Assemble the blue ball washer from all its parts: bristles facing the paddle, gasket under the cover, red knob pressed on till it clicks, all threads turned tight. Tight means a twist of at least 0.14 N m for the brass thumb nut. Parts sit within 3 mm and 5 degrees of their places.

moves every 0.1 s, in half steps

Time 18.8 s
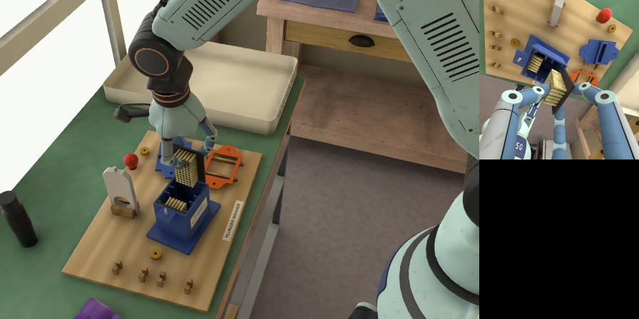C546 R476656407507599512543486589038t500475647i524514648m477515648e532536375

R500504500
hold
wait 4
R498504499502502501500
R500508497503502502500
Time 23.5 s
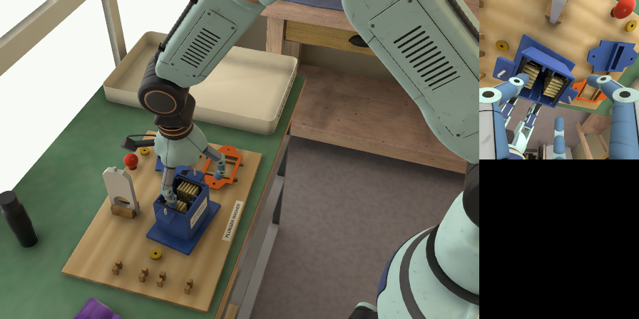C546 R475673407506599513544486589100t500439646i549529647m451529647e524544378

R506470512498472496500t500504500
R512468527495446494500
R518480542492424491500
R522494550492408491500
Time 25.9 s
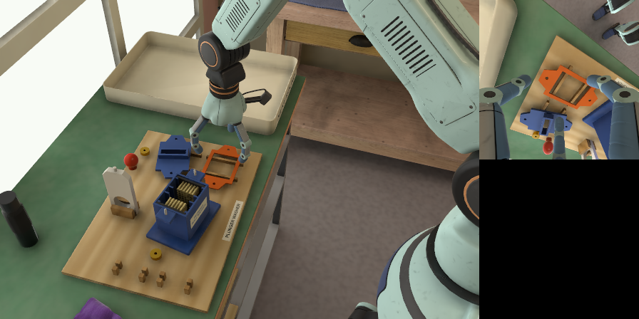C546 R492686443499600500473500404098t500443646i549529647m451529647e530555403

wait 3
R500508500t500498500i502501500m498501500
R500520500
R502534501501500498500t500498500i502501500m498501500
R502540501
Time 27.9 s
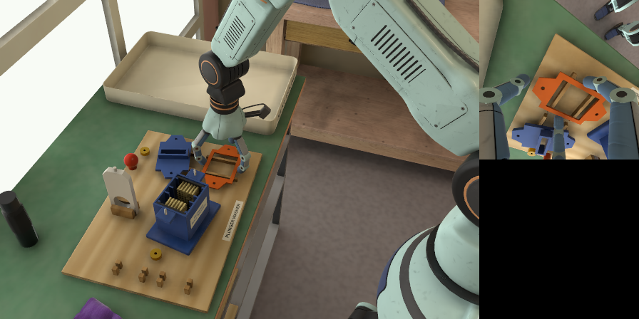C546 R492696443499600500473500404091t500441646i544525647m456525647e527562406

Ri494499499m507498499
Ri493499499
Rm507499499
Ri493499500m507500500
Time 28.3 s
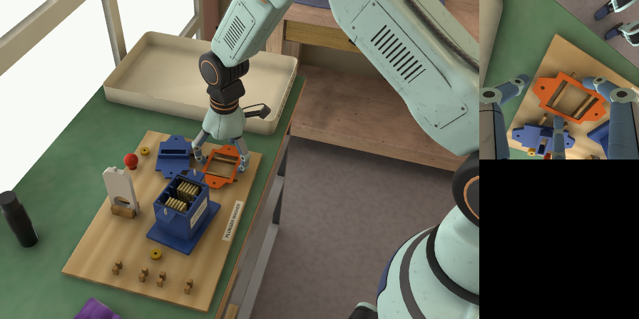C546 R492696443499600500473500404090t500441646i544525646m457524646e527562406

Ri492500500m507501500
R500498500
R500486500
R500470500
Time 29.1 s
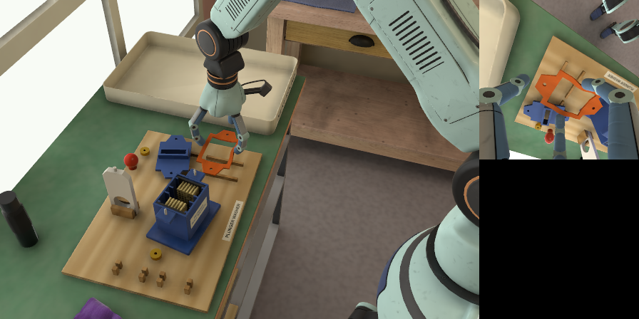C546 R491676441499600500469500405088t500441646i540525647m459526647e532550400

R480408457500508500500m502499500
R471422440501508498500i498500500
R464448422500510497500
R458470410498510499500m502500500
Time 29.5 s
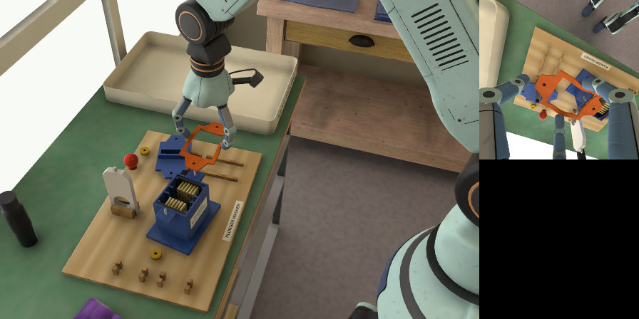C546 R486662429500600501463501407089t500441646i541525647m458525647e535539389

R456488406499508502500
R458500407499508502500
R464516422500506500500
R474530442498504499500
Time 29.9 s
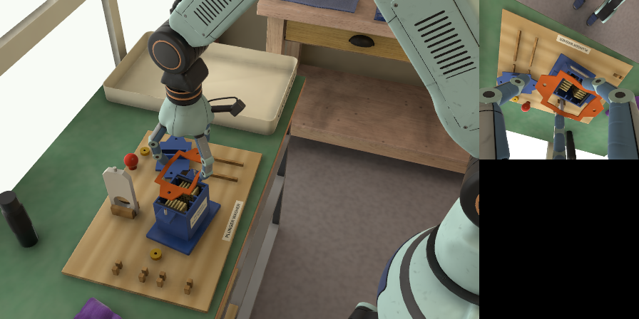C546 R476662408500600501458501409089t500441646i541525647m458525647e532538380

R486532469
R495526491
R500514500
hold
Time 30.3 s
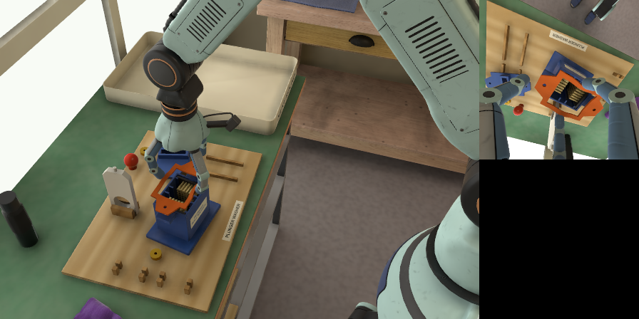C546 R475667405500600500457501410089t500441646i542525647m458525647e528540380

hold
hold
hold
hold
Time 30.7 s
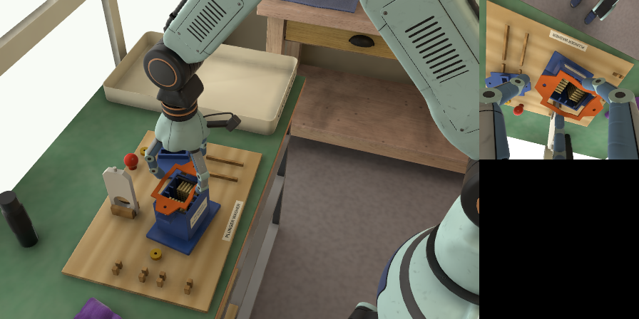C546 R475667405500600500457500410089t500441646i542525647m458525647e528540380

hold
R498502499502502497500
R498502499505504494500
R498504499
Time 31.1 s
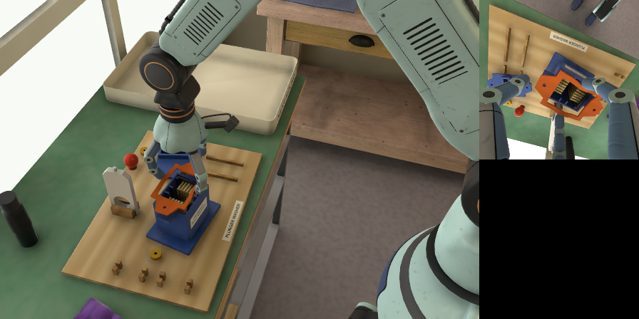C546 R475667405502600502456503410089t500441646i542525647m458525647e528541380

R498506499
R500508500
R500512500
R500514500
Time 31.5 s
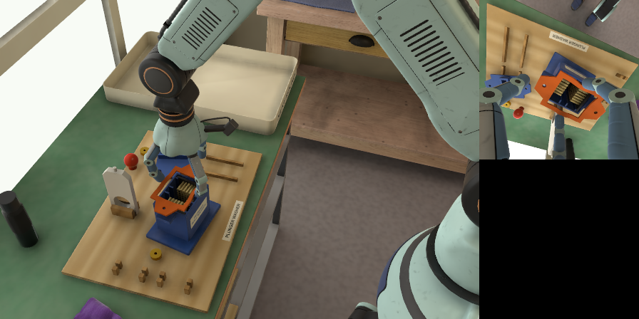C546 R475670405503600502456504410089t500441646i542526647m457525647e526542380

R500512500
R502512501
R500512500
R500512500
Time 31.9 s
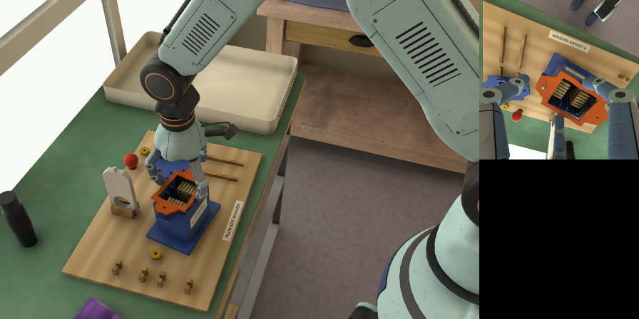C546 R475672405503600502456503410090t500441646i542525647m457525647e525544380

R500512500
hold
hold
hold
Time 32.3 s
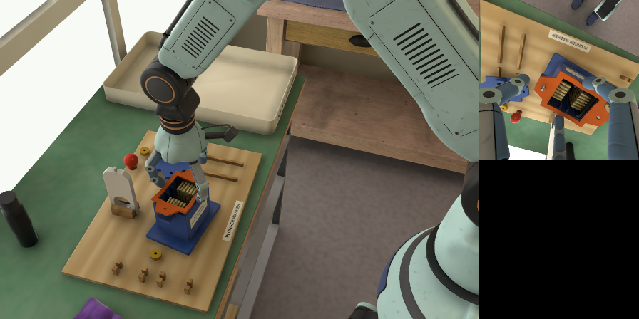C546 R475673405503600502456503410090t500441646i543525647m457526647e525544381

hold
hold
Ri498500500m502500500
Ri499500500m500500501
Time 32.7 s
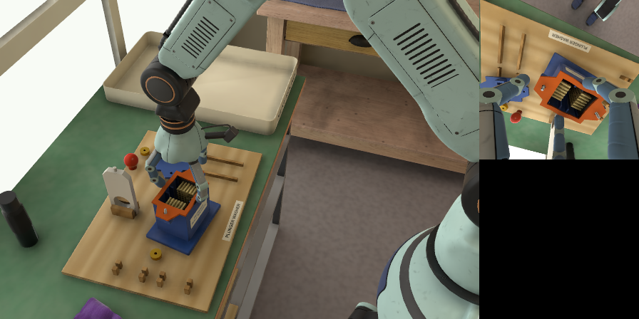C546 R475673405503600502456504410091t500441646i543526647m456526647e525544381

Rt500498500i502501500m498501500
Rt500495500i504502500m497502500
Rt500493500i511507500m490506499
Rt500498500i511506499
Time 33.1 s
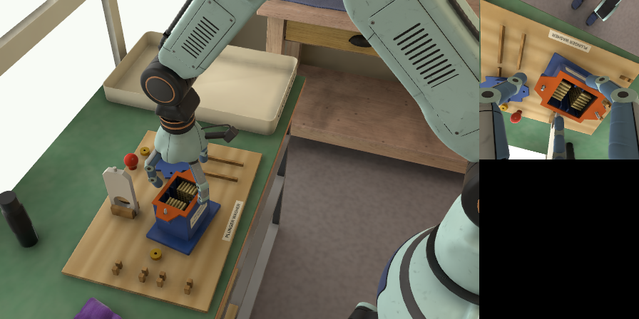C546 R475673405503600502456504410101t500436647i547528647m452528647e525544381

Rt500501500i507504499m494503499
Ri502501499
hold
Rt500501500
hold
R500498500
R500490500
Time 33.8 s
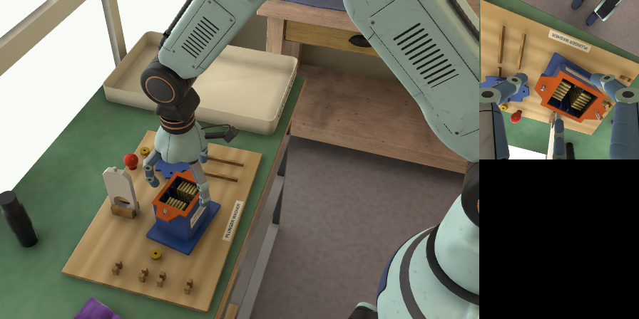C546 R475673405503600502456504410109t500437646i554532646m446531646e525544381

R499478502
R494472521500494500500
R481470554499486502500
R472478582497478500500
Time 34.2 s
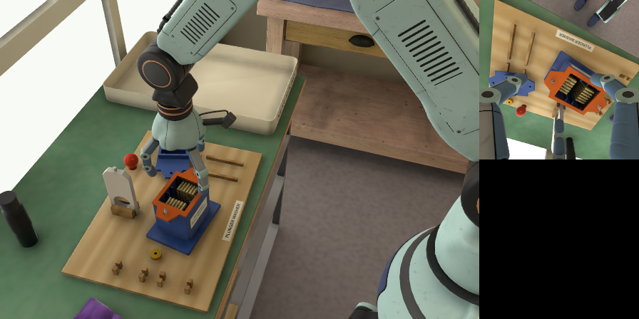C546 R474669408503600503459503409109t500438646i554532646m446531646e526543382

R467490598497472500500
R466506603498468503500
R466520603499466504500
R473540588500468503500
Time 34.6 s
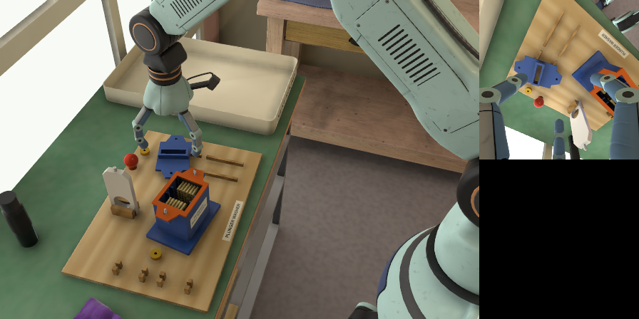C546 R466668433501600500483500402109t500438646i554532646m446531646e523554393

R478562564500474503500
R487568540500480503500
R494554518500488503500
R498532503
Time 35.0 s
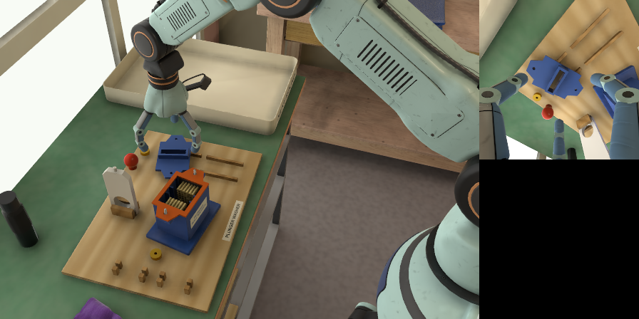C546 R463680442500600500497500400109t500438646i554532646m446531646e519566400

R500512500
hold
hold
hold
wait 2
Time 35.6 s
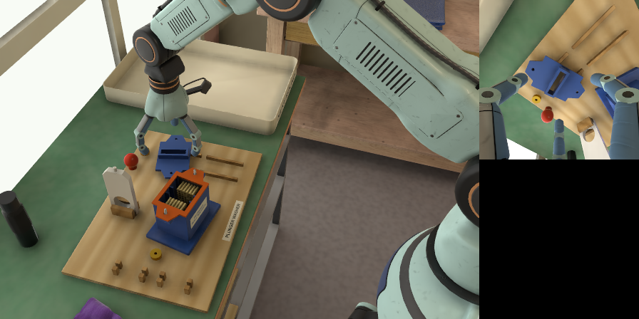C546 R463682442499600500498500400109t500438646i554532646m446531646e518567400

hold
R500510500t500512500i489493500m511494500
R500522500
R500534500i489493500m511494500
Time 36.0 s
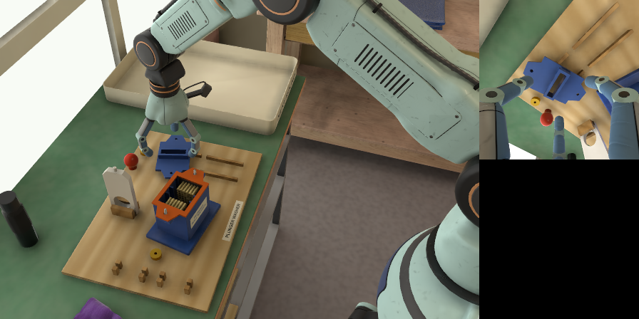C546 R463686442499600500498500400088t500448647i545526646m455526646e518569401

R498540499500498500500t500505500i489494500m511494500
R498536499t500503500i489494500m510494500
R500526500t500504500i490494500m510494500
R500512500t500511500i496497500m504497500
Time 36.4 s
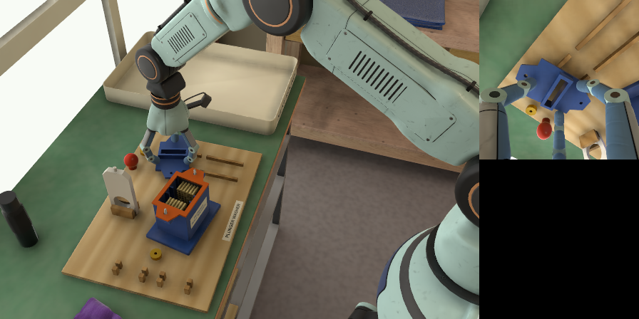C546 R463692442499600500499500400067t500453647i533519647m466520646e516573402

R500504500t500512500i497498500m504498500
Rt500501500i497498500m503498500
Rt500502499i491495498m509495498
Rt500507501i496498501m504498501
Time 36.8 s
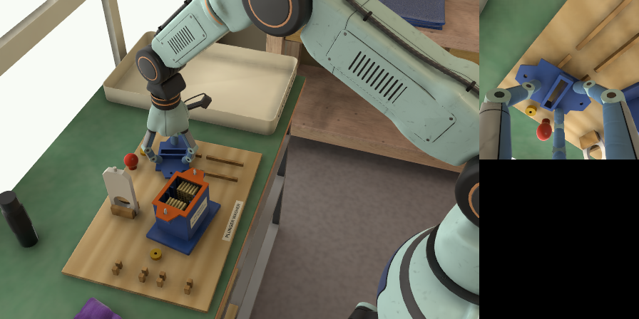C546 R463693442499600500499500400057t500459646i529517646m470517646e516574402

Rt500505501i497498501m503498501
Rt500505501i497498501m503498501
Rt500506500
Rt500507500i496498500m504498500
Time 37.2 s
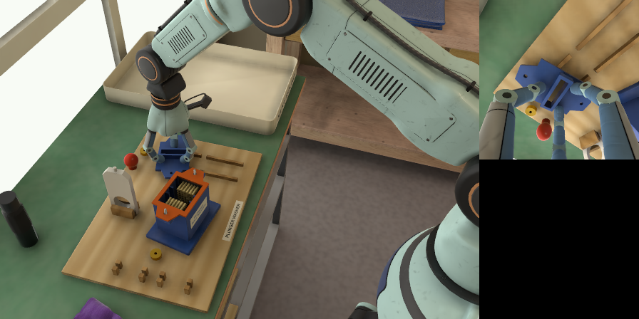C546 R463693442499600500499500400043t500469647i525514647m475514647e516574402

Rt500507500i496498500m504498500
Rt500507500i496498500m504498500
Rm503498500
Rt500505499i497498500
Rt500507497i496497499m503498499
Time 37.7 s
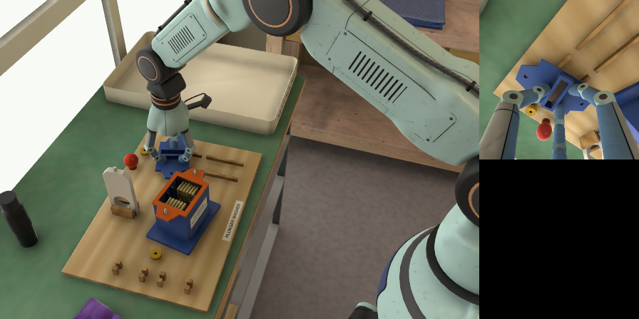C546 R463693442499600500499500400033t500476647i521513647m479513647e516574402

Rt500508496i494496498m504496498
Rt500509496i494495498m506495498
Rt500510496
R500496500t500510496i495493498m505494498
R500486500t500511496i496493497m505493497
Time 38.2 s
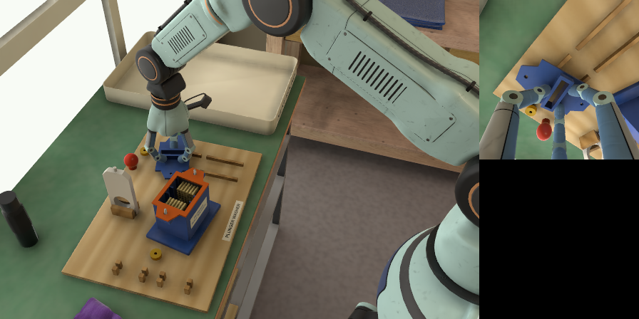C546 R463692442499600500499500400032t500477647i520513647m480513647e516574402

R500470500501502498500
R501442496501508498500
R503418487500512500500
R505404474500516500500
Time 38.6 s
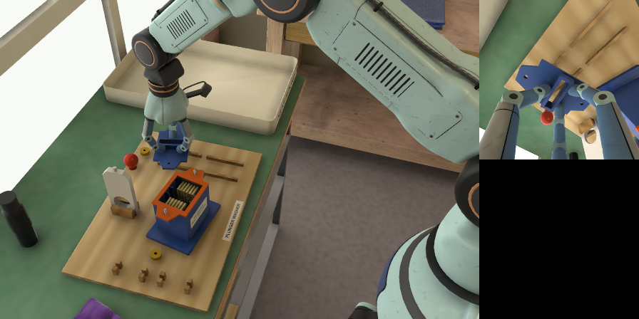C546 R463681441500600500494500400031t500477647i520512647m480512647e519566399

R509406459500520500500
R513420437500522500500
R516438419498524499500
R518458408498524499500
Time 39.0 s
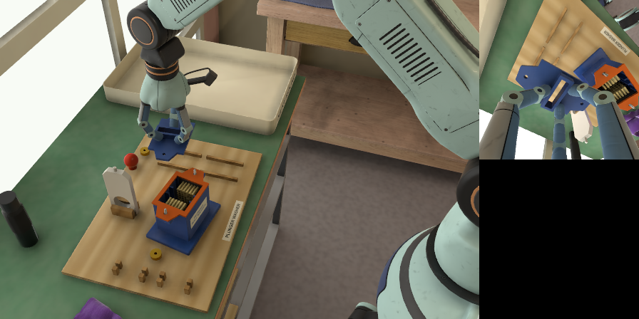C546 R465665431499600501480501402031t500477647i520512647m480512647e525549390

R518476401498524499500
R519486396498522499500
R520492399498520499500
R516508417500516500500
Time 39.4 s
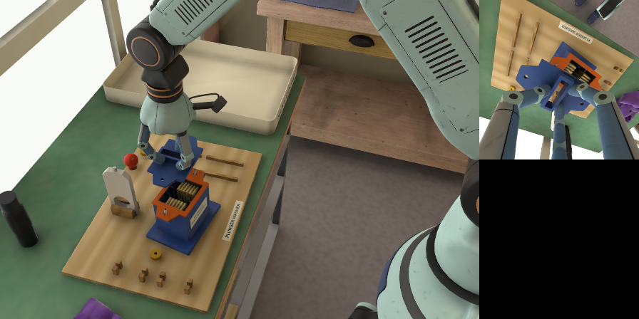C546 R470660406500600500461500408031t500477647i520512647m480512647e529539379

R512524441500510500500
R506528469498506499500
R502524491
R500512497
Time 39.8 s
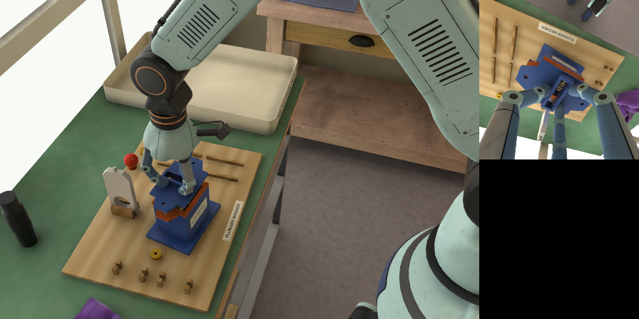C546 R471665398500600501456500410031t500477647i520512647m480512647e527540376

R500504500
hold
hold
R500498500
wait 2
R502504501
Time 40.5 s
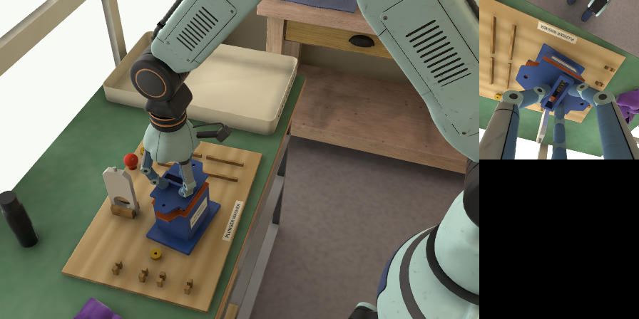C546 R471666398500600500457500410031t500477647i520512647m480512647e527540377

R502508504499500502500
R500506503
hold
R500502500
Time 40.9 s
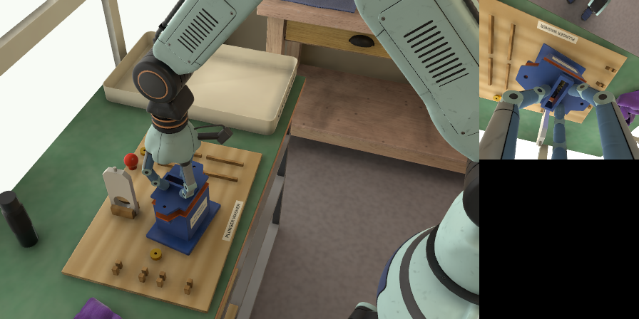C546 R471668398499600499457499410031t500477647i520512647m480512647e527541377

R500504500
R500508500
R500510500
R500512500
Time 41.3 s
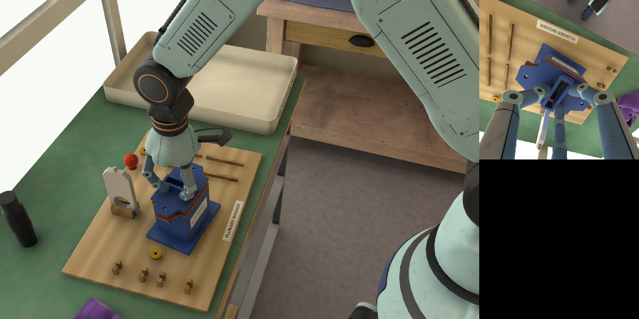C546 R471670398499600500457499410031t500477647i520512647m480512647e526542378

R500512500
hold
hold
hold
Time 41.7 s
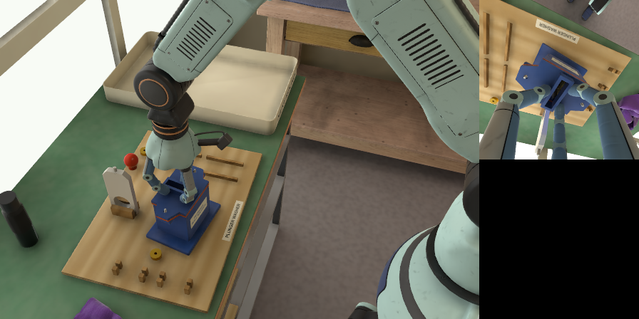C546 R471671398499600500457499410031t500477647i520512647m480512647e525543378

R500500500t500501500i500499500m500499500
Rt500499500i499500500m500499500
R500498500t500498500i502501500m498501500
R502494501t500497500i504502500m496502500
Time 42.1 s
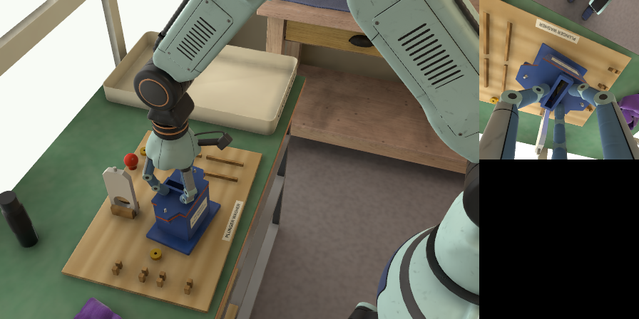C546 R471671398499600500457499410034t500474647i521513647m479513647e525543378

R502486501t500491499i510505499m491505499
R499476504t500490499m490505499
R486470525m493503500
R473468552t500497500i503501500
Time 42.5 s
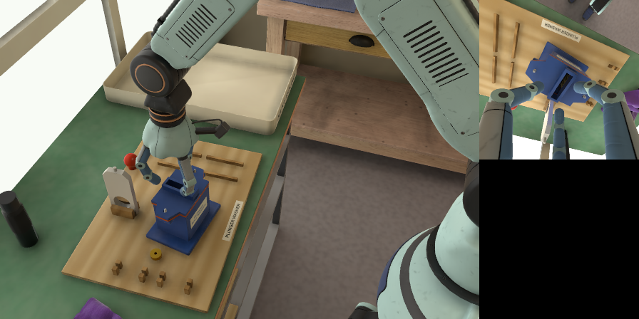C546 R469666402499600500457499410055t500464646i530518646m470518647e527541378

R460486575
R454504586500498500500
R452514592
R452514592500498500500
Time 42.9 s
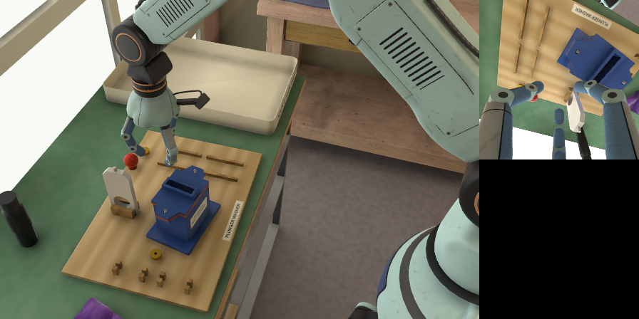C546 R461666418499600499457499410056t500464647i531518647m469518647e522550386

R452516592
R453522590503496500500
R453532587
R456544580
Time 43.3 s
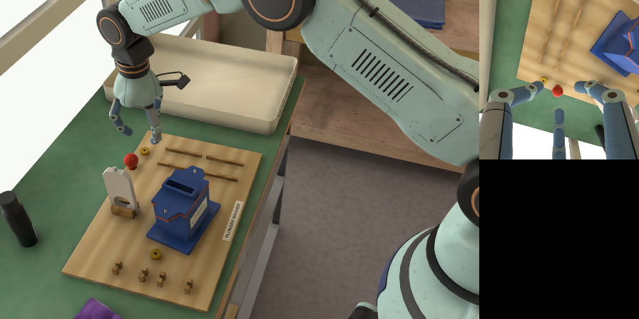C546 R450672441501600499459500409056t500464647i531518647m469518647e515568396

R466560564502498501500
R476570547
R486560525
R494540508
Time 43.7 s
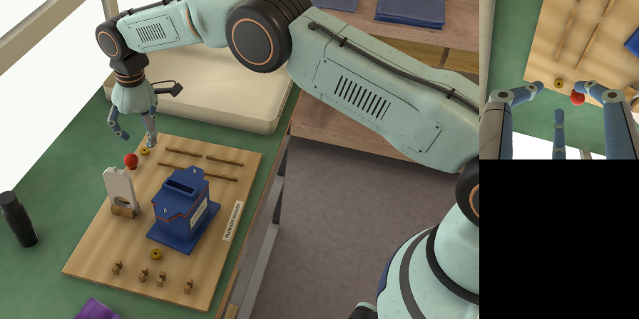C546 R445684449501600499460500408056t500464647i531518647m469518647e511589402

R497518500
hold
hold
hold
hold
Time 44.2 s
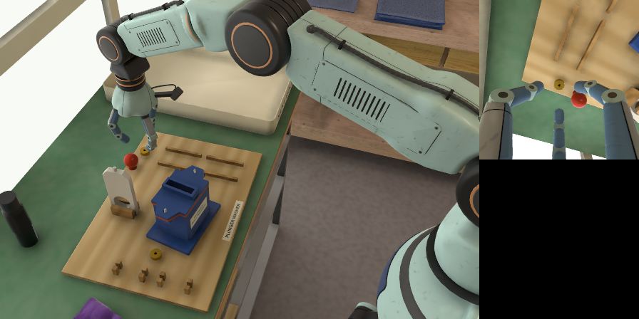C546 R445686449500600500460500408056t500464647i531518647m469518647e510590402

hold
hold
R500510500t500505500i496498500m505497500
R500522500
R500534500t500505500i496498500m505497500
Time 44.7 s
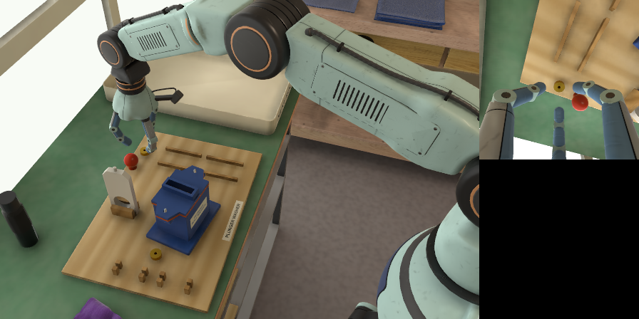C546 R445689449500600500460500408048t500468646i528516647m473516647e510592403

R501542498t500505500i496497500m505497500
R500536500t500505500i496497500
R500526500t500501500i498499500m503499499
R500514500t500505499i493496498m507496498
